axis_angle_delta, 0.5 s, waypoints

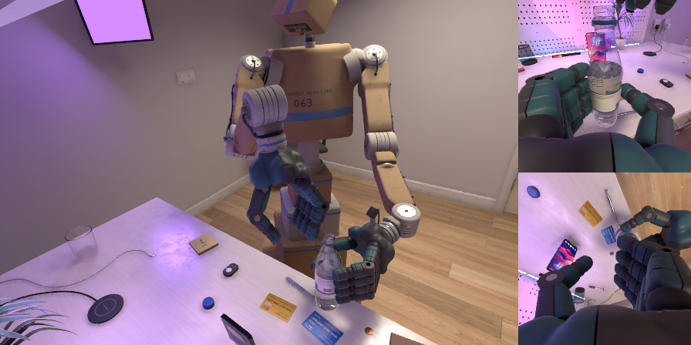R 690 -218 259, 21 12 -97, -20 98 8, 43, tips 0 -37 180, 43 32 183, 14 32 183, -14 32 183, -43 32 183. L 701 -120 114, 41 -90 -17, -91 -42 0, 52, tips 0 41 179, 43 -37 183, 14 -37 183, -14 -37 183, -43 -37 183. Camera 1176 -300 639, -90 5 -44, 9 99 -8

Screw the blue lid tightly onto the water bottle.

right position: 0.4 -9.9 -6.6; rotation: -0.34 0.29 0.90 12.7; gripper: 3.2; thumb: 0.0 0.9 -0.2; index: 0.0 -0.6 -0.1; middle: 0.0 -0.6 -0.1; ring: 0.0 -0.6 -0.1; little: 0.0 -0.6 -0.1
left position: 0.0 0.0 0.1; gripper: 3.7; thumb: 0.0 -2.3 -0.6; index: 0.0 1.2 -0.3; middle: 0.0 1.2 -0.3; ring: 0.0 1.2 -0.3; little: 0.0 1.3 -0.3
